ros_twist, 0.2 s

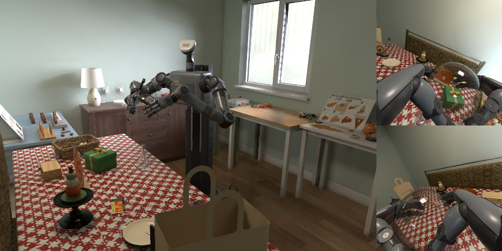R 579 -35 358, 14 81 -57, 99 -17 0, 96, tips 16 -21 118, 30 115 120, 6 109 124, -17 101 121. L 574 30 356, 17 -80 -58, -98 -21 0, 96, tips 17 20 118, 30 -119 117, 6 -114 122, -18 -106 122. Base. Camera 1892 1047 715, -83 -48 -27, -50 87 1

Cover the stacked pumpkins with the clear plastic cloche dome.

right_twist: {linear: {x: 0.043, y: -0.006, z: 0.020}, angular: {x: 0.00, y: 0.00, z: 0.00}}
right_gripper: {position: 0.096}
right_thumb: {thumb_x: 0.000, thumb_y: 0.000, thumb_z: 0.000}
right_index: {index_x: 0.000, index_y: 0.000, index_z: 0.000}
right_middle: {middle_x: 0.000, middle_y: 0.000, middle_z: 0.000}
right_ring: {ring_x: 0.000, ring_y: 0.000, ring_z: 0.000}
left_twist: {linear: {x: 0.046, y: -0.002, z: 0.021}, angular: {x: 0.00, y: 0.00, z: -0.02}}
left_gripper: {position: 0.096}
left_thumb: {thumb_x: 0.000, thumb_y: 0.000, thumb_z: 0.000}
left_index: {index_x: 0.000, index_y: 0.000, index_z: 0.000}
left_middle: {middle_x: -0.005, middle_y: 0.000, middle_z: -0.001}
left_ring: {ring_x: 0.000, ring_y: 0.007, ring_z: 0.001}
cmd_vel: {linear: {x: 0.000, y: 0.000}, angular: {z: 0.00}}
